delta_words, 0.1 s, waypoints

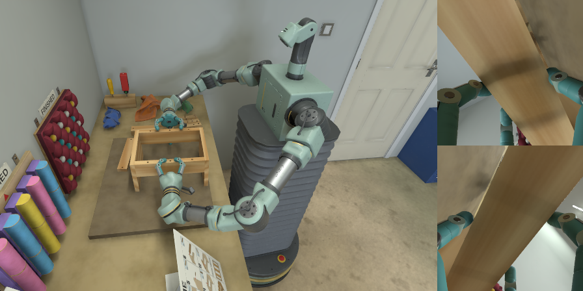R -192 733 991, 16 4 -99, 1 -100 -4, 108, tips 0 -63 146, 53 31 146, -53 31 146. L -155 730 769, -16 2 99, 0 100 -2, 63, tips 0 59 146, 22 -20 144, -23 -20 144. Base. Camera 900, 4 63 78, 100 -6 0

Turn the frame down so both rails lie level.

R left 6 up 2 away 40 open 1t500500500i500501500m500501500 L down 1 tipnear 1 close 16t500454488i502529494m502529493 B500500500
